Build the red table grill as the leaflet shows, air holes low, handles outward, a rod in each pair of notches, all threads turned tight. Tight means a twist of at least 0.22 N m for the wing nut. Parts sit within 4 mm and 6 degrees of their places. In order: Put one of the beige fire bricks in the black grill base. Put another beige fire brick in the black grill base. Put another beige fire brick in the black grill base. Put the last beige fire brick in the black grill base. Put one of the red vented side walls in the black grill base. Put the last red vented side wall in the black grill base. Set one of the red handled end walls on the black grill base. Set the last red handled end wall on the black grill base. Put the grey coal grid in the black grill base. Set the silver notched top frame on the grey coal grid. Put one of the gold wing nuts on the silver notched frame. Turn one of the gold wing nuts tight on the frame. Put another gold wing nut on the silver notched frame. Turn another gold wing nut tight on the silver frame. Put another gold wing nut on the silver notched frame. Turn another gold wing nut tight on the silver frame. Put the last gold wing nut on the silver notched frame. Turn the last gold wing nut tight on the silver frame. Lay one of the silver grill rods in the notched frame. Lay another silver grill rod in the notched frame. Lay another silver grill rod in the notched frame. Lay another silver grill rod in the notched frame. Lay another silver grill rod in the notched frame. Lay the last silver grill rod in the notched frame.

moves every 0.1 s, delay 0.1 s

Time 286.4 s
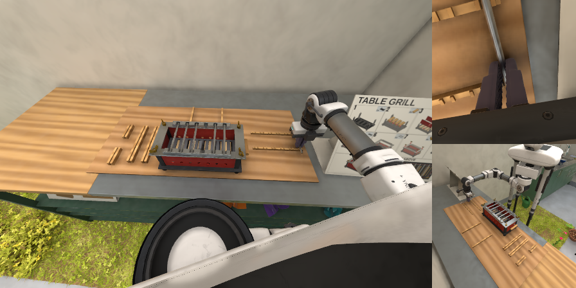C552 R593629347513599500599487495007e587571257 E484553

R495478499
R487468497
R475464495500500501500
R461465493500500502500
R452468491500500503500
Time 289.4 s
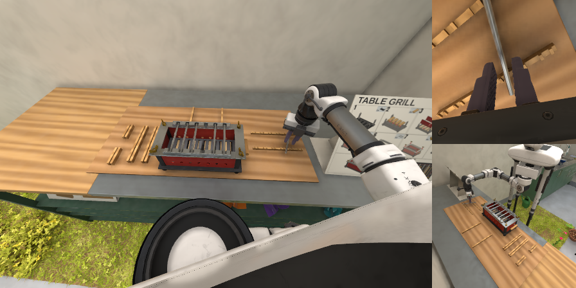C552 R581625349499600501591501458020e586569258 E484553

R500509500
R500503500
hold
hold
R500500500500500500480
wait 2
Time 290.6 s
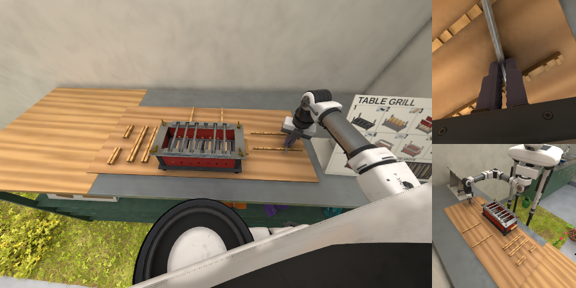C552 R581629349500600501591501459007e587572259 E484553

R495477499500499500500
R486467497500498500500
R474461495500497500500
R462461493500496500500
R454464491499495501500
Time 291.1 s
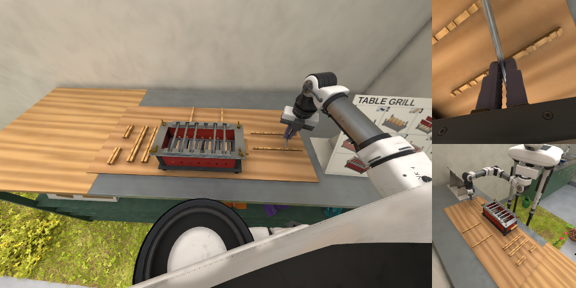C552 R573613347500600501592500462007e586565258 E484553

R449468490499494501500
R447472490500493500500
R445475489500493500500
R443478489499493501500
R442481489499493501500
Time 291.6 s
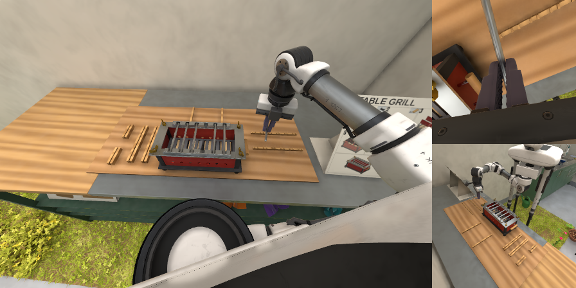C552 R544597341500600501596500473007e584555261 E484553

R442484489500493501500
R441487489500493501500
R440492489500493501500e488484527
R439497489500493501500e485484531
R442502489499493501500e484487533
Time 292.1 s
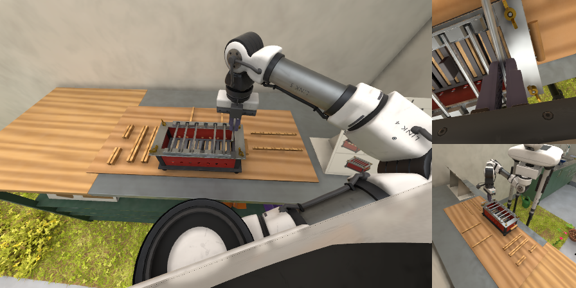C552 R513590335500600500599500486007e579546273 E484553

R449508490499494501500
R460511493500495501500
R473511495500497501500
R485508497
R494504499500499500500
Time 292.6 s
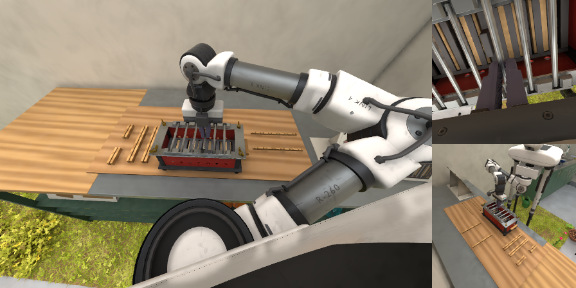C552 R491595330500600499600500494007e571542288 E484553

hold
hold
R499504501
R499507501
R499508500
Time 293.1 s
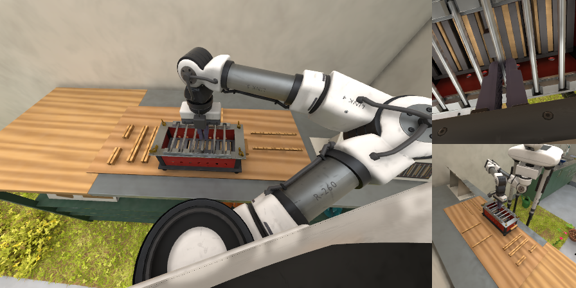C552 R490597330500600499600500495007e571542289 E484553

R499507500
R500507500
R500507500
hold
R500501500
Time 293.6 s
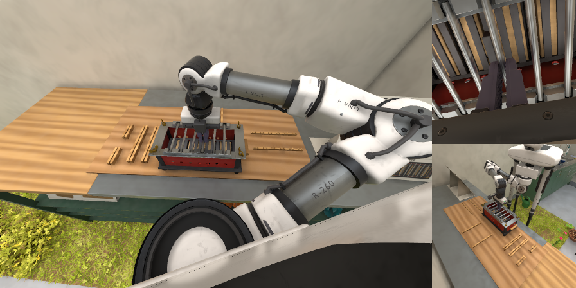C552 R490600330500600499600500495007e571544290 E484553

hold
hold
R500500500
R500501500
R500502500
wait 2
R500501500500500500513
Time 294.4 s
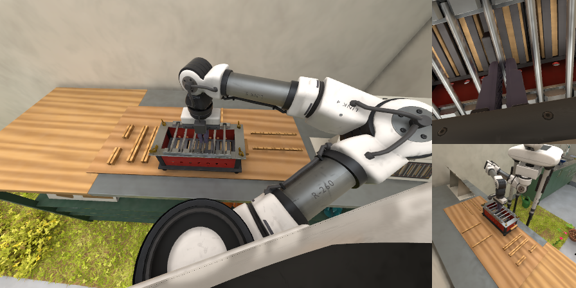C552 R490601330500600500600500495007e571544290 E484553

hold
hold
hold
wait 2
R500498500
R500489500
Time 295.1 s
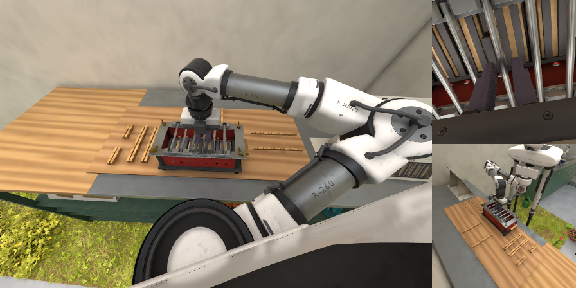C552 R490601330500600499600500495020e571544290 E484553

R500477499500500500540
R498462493e497482491
R496450487e496480491
R495445482e496491500
R495447480e496493501
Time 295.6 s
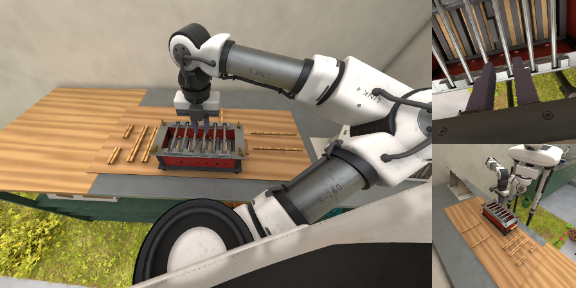C552 R489583326500600500600500495029e570538287 E484553

R497460484e495490499
R497474489e496496504
R498487494e498501505
hold
hold
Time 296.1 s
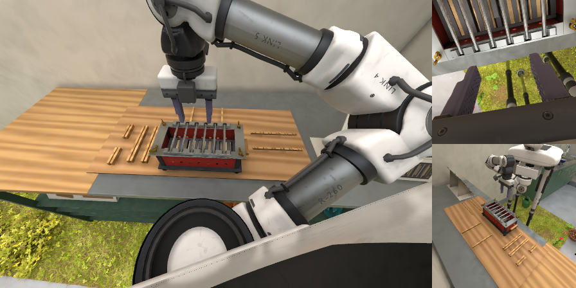C552 R488567320500600500600500495060e568536289 E484553

hold
hold
hold
hold
hold
